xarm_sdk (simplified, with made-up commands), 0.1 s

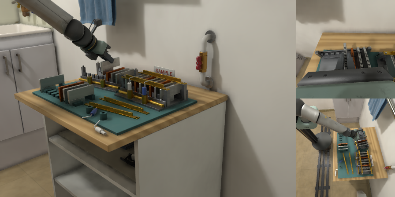R 678 -289 112, 76 14 -64, 18 -98 0, 8. Base. Camera -59 -1367 400, 62 71 -34, 75 -66 -2
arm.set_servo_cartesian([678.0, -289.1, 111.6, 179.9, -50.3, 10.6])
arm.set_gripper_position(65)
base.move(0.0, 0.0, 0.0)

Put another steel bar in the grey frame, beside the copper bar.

arm.set_servo_cartesian([678.2, -290.1, 99.7, 180.0, -49.8, 10.5])
arm.set_gripper_position(0)
base.move(0.0, -0.2, 0.0)
